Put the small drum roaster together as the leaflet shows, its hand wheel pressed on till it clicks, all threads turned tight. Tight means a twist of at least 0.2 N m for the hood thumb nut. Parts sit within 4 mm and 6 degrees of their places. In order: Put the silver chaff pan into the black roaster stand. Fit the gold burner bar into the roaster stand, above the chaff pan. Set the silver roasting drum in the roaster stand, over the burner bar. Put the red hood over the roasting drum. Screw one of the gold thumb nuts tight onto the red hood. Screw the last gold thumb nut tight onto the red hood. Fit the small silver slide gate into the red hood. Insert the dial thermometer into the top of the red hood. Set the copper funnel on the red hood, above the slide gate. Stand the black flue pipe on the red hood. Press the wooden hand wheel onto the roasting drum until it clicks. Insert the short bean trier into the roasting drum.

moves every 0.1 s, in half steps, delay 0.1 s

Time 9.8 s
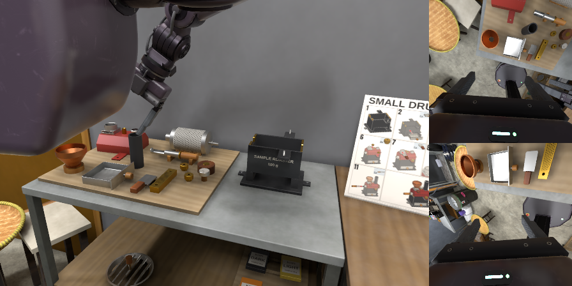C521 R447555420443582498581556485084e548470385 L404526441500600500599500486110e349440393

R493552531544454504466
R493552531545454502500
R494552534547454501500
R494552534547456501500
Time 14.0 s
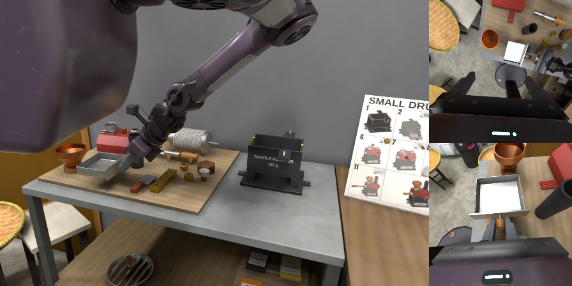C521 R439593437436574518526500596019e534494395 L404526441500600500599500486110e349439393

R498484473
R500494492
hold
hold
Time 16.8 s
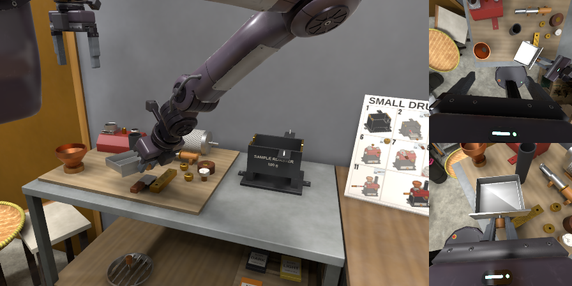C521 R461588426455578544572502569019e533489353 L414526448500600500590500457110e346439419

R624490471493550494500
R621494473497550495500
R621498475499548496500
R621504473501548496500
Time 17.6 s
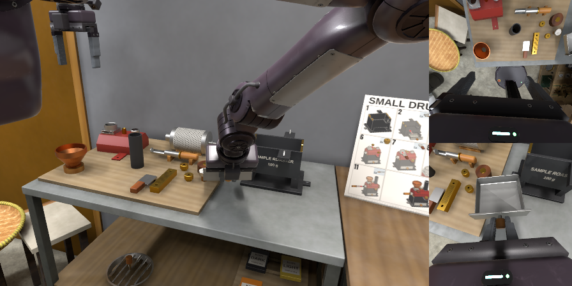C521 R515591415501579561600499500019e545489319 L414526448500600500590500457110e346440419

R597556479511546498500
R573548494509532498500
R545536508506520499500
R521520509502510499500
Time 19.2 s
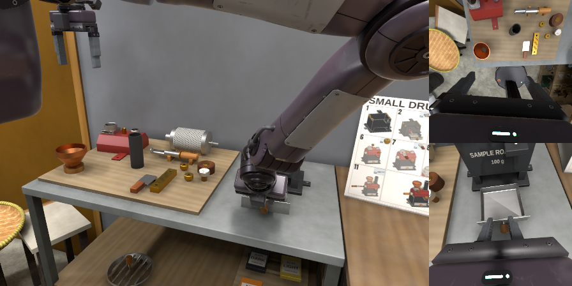C521 R535602413520574564595501470036e544497317 L414526448500600500590500457110e347439419

hold
hold
R497502493
R497506485500498498500
R498512483
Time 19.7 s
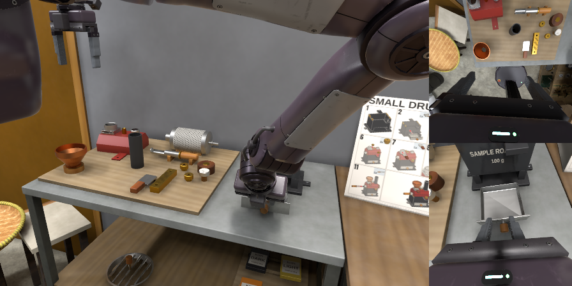C521 R534603412520574564595501470036e544497317 L414526448500600500590500457110e347439419

R499518487500496500500
R499518494498496500500
R500514498498496500500
R500510498
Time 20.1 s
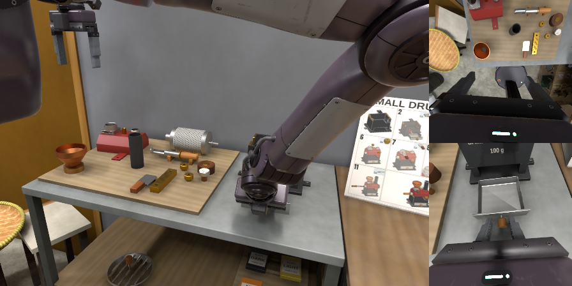C521 R535606411519574564596500472036e543498317 L414526448500600500590500457110e347439419

R500508498
hold
hold
R498498500500498500464
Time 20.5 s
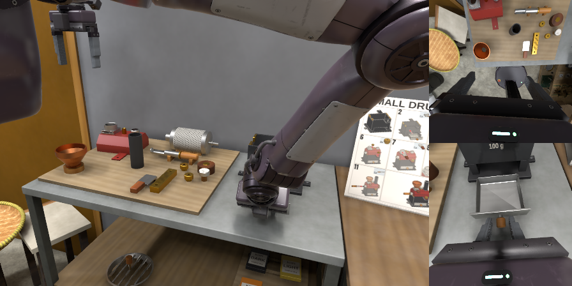C521 R535608410518574564596500473036e543499318 L414526448500600500590500457110e347439419

hold
hold
hold
hold
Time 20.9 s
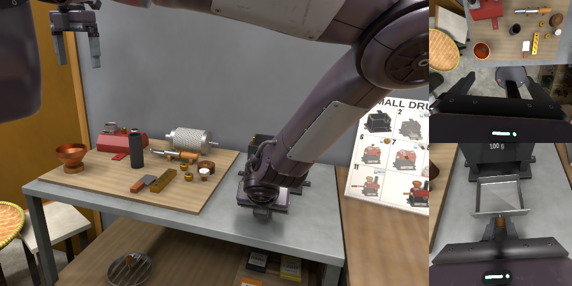C521 R535608411517574564597500474019e543499318 L414526448500600500590500457110e347439419

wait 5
R494498499
hold
hold
hold
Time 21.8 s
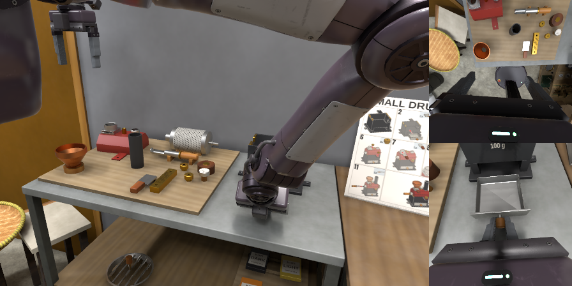C521 R535608411518574564597500474019e543499318 L414526448500600500590500457110e347439419

R496484489500506500500
R495472485500512500500
R499474498
R501482513
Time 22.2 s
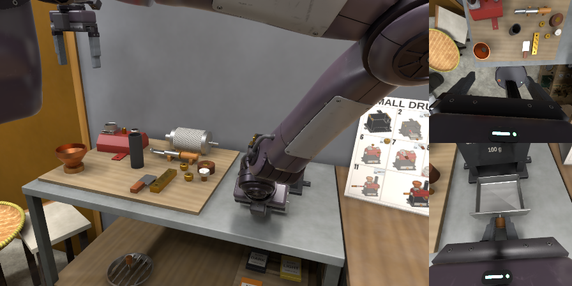C521 R534605409521575563595500469019e544498316 L414526448500600500590500457110e347439419

R505492522
R505500522
R501500513
hold
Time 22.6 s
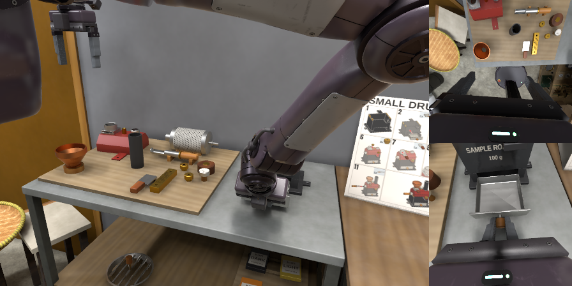C521 R535604413521575563595500469019e543498318 L414526448500600500590500457110e347439419

R499496498502500499500
hold
hold
hold
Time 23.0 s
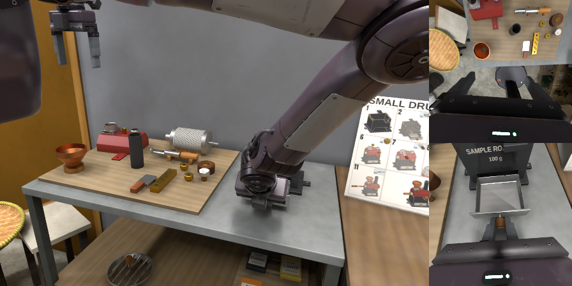C521 R535604413521574564595500469019e543498318 L414526448500600500590500457110e346439419

R500502502
R501506502
R501504502
hold
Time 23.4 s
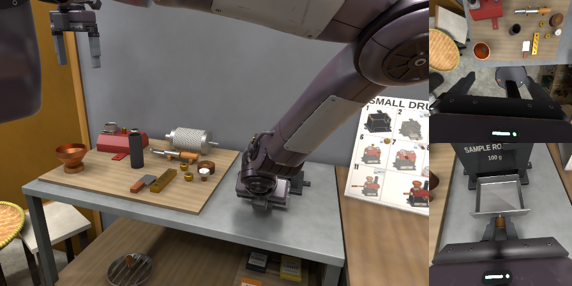C521 R536605414521574564595500469019e543498319 L414526448500600500590500457110e347439419

R500498502
R499498504
R501496506
R501496506
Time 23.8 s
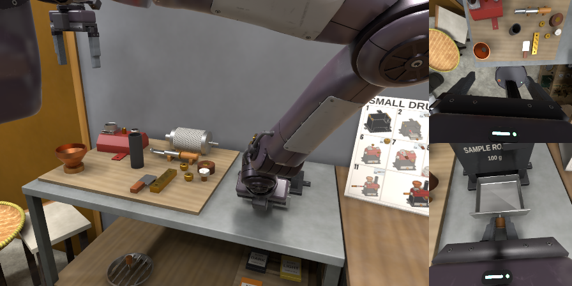C521 R536605415521574564595500469019e543499320 L414526448500600500590500457110e347439419

R500496508
R500498508
R503498507
R503498507
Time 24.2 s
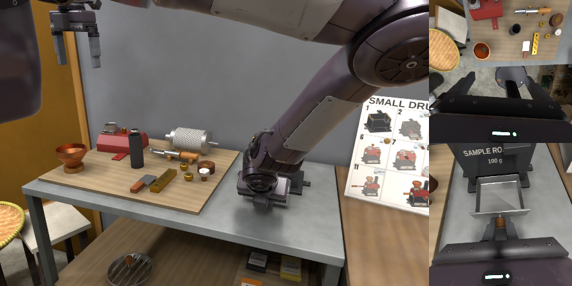C521 R537605417521574564595500469019e543499321 L414526448500600500590500457110e347439419

R501496506
R501496506
hold
R500498500
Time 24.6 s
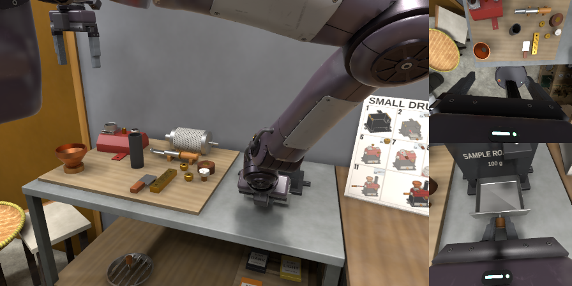C521 R537605418521574564595500469019e543499322 L414526448500600500590500457110e347439419

hold
hold
R506498520500500500500
R511496540e493502539
R515496549
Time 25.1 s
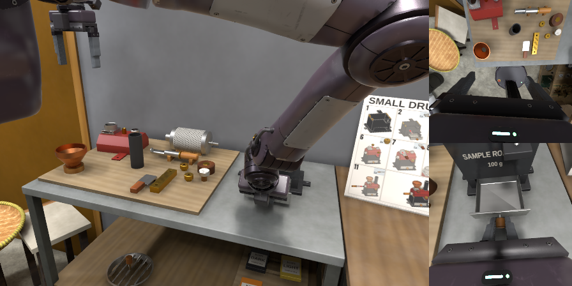C521 R538605420521574564595500469019e542500323 L414526448500600500590500457110e347439419

R513498548
R513496548
R514496544
R512498536
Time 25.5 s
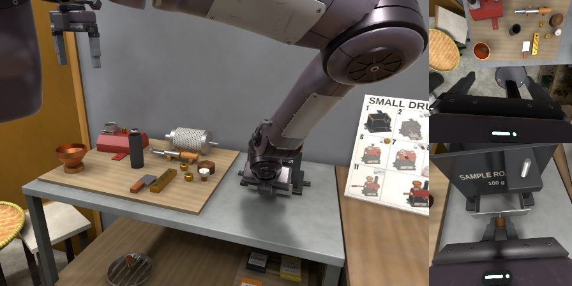C521 R542605432521574563595500469019e540501332 L414526448500600500590500457110e347439419

R508498528
R505498522
R503500513
R503500507
